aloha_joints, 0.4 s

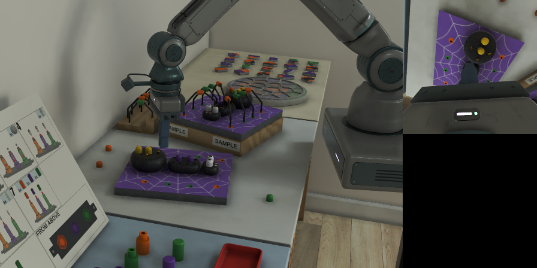R joints -5 43 20 92 -19 48 13, 593 178 896, 0 0 -100, 34 -94 0, 0. Torso joints 520. Base. Camera 466 1450 1419, 3 -93 -36, -100 -5 5
[-0.082, 0.751, 0.354, 1.600, -0.326, 0.844, 0.223, 0.00, 0.520, 0.000, 0.000, 0.000]

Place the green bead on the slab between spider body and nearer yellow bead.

[-0.189, 0.596, 0.368, 1.966, -0.350, 0.638, 0.449, 0.24, 0.520, 0.000, 0.000, 0.000]
